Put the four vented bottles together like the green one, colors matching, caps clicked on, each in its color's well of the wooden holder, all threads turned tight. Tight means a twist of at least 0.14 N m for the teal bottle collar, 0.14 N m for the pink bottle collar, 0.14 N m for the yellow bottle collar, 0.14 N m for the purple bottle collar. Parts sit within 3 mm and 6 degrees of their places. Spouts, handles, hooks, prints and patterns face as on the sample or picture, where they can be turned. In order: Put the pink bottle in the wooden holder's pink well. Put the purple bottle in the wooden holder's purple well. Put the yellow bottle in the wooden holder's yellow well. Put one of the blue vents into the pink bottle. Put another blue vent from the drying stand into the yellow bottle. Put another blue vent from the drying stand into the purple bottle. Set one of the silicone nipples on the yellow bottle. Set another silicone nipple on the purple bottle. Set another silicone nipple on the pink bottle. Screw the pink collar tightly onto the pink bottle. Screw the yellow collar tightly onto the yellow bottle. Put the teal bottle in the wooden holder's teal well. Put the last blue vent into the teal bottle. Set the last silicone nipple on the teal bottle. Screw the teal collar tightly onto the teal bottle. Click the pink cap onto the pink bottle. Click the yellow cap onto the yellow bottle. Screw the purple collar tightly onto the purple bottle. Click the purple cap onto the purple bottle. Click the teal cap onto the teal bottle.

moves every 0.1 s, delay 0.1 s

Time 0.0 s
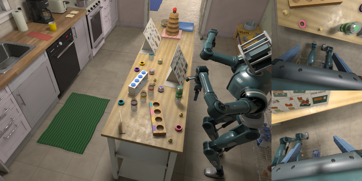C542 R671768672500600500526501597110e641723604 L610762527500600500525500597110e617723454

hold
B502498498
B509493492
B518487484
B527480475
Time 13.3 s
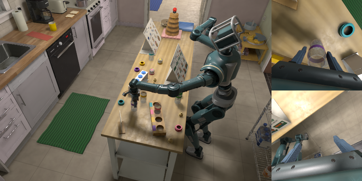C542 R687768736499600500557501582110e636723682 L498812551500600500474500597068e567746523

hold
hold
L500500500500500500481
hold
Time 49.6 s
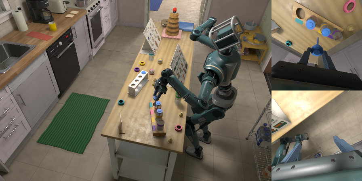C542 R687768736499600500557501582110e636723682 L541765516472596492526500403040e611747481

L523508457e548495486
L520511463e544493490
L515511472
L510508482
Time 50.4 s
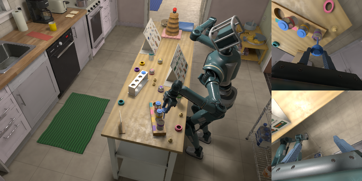C542 R687768736499600500557501582110e636723682 L551770497472596492526499403040e631746476

L491508498
L484517495
L487532496
L496543499e510504499
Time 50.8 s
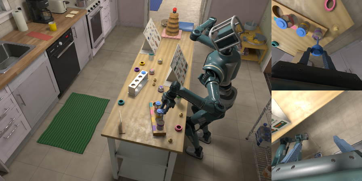C542 R687768736500600500557501582110e636723682 L546778496472596492526499404040e629746476

L501542500e511505499
L500532500e506506500
L500522500e504504500
L500515500e502500500
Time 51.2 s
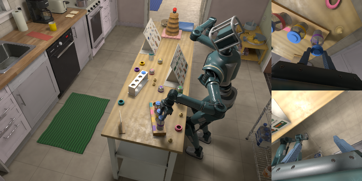C542 R687768736499600500557501582110e636723682 L546792496472596492526500403040e632748476

L501508500
L500503500500500500510
hold
hold
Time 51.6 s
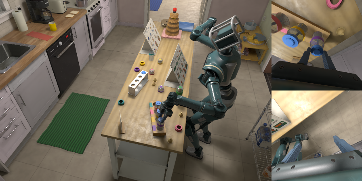C542 R687768736499600500557501582110e636723682 L546795496472596492526500404050e633748476

hold
hold
hold
L502489499
L505478495501501498500
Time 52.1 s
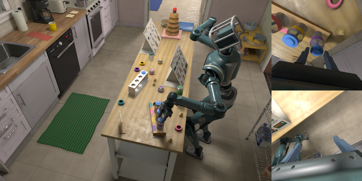C542 R687768736499600500557501582110e636723682 L547793496472596492526500403050e633747476

L515480481502504493500
L525490468503507488497e512498499
L528507465503508487500e512502500
L524523469502507489500
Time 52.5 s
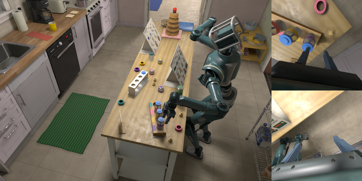C542 R687768736499600500557501582110e636723682 L556790483487599498516500401047e637747476

L519536476501505491500
L516544481501504493500
L513544484501503494500e501505500
L511539486500502495500e500508501
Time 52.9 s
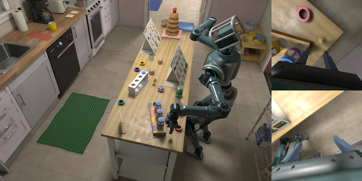C542 R687768736499600500557501582110e636723682 L562806476497600500511500401047e639747476

L508529490500502496500
L505518494
L503509496500501499500
hold
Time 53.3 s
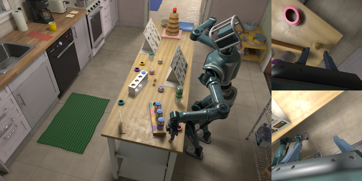C542 R687768736499600500557501582110e636723682 L565815472501600500509500400047e639749476

L500500500
hold
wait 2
L500511500
L500521500
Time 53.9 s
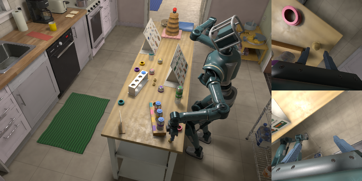C542 R687768736499600500557501582110e636723682 L565818472501600500509500400047e638749476

L499525500
L499522500e497508501
L500517501
L500511500
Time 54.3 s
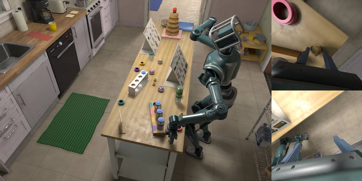C542 R687768736499600500557501582110e636723682 L565827472501600500509500400047e637752476

L500505500
L500502500
hold
L500500500500500500477
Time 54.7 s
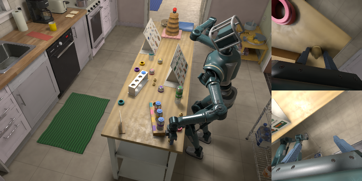C542 R687768736499600500557501582110e636723682 L565827472501600500509500400047e637752476

hold
hold
hold
hold
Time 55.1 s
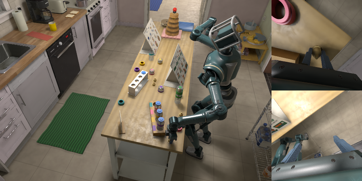C542 R687768736499600500557501582110e636723682 L565827472501600500509500400026e637752476

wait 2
L500499500
L500496500
L500488501
L500478502
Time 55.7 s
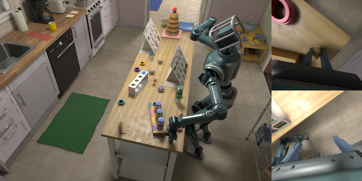C542 R687768736499600500557501582110e636723682 L565826472501600500509500400026e637751476

L498466507e505494499
L495457513e502493499
L493453517e498492499
L492452520e495490499
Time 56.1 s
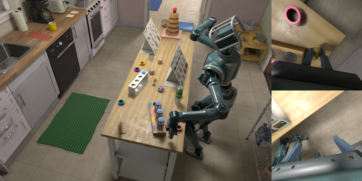C542 R687768736499600500557501582110e636723682 L563808477500600500509500400026e638748476

L492452522e490493500
L491454524e487494500
L489463529500500500500e483491500
L487475536e478488501
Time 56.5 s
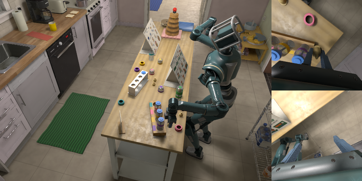C542 R687768736499600500557501582110e636723682 L559789488500600500509500400026e633744476

L484488543e474488502
L482499547e471493504
L483505546
L484505542
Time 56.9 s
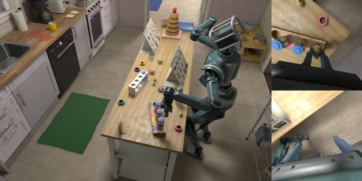C542 R687768736500600500557501582110e636723682 L552787507500600499509499400026e621741478

L488503531
L493501520
L497500510
hold
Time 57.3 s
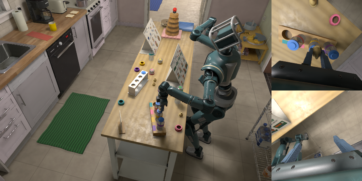C542 R687768736499600500557501582110e636723682 L549788517501600500509499400026e613741480

hold
hold
L495505499
L490510499
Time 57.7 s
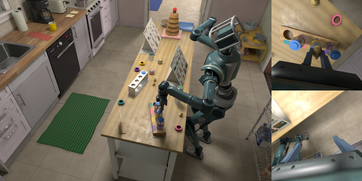C542 R687768736499600500557501582110e636723682 L548789517500600500509500400026e613741480

L492512499
L497510500
L500506500
L501503500500500500517
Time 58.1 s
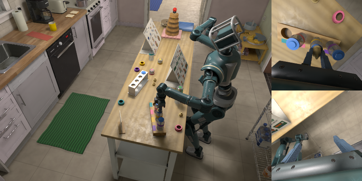C542 R687768736499600500557501582110e636723682 L546792517500600500509500400027e612740480

L500502500
hold
hold
hold
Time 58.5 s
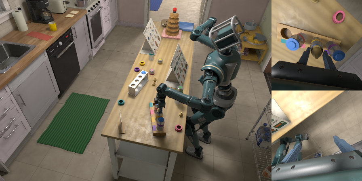C542 R687768736499600500557501582110e636723682 L546793517501600500509500400043e612740480

hold
L500486500
L500473502500501500500
L500466513500504500500
L500468526500508500504
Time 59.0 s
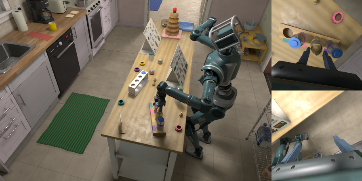C542 R687768736499600500557501582110e636723682 L546784519500600500507500400043e610740481

L500477540500512500500
L501490549500515500500
L501504551500516500500
L500514552500516500500
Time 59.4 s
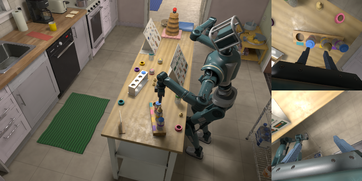C542 R687768736499600500557501582110e636723682 L547778535500600500489500401047e599740487

L500518551500515499500
L500519551500516500500
L501519551500516500500
Re500500500 L501518551501516500500e470501528
